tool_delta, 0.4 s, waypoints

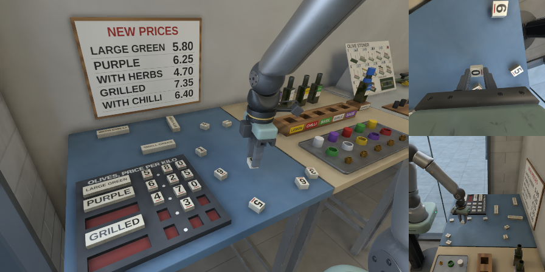R 142 353 488, 0 100 0, 16 0 -99, 29. Base. Camera 413, 1 50 86, 100 -2 0

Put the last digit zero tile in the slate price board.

R404592500499500474490
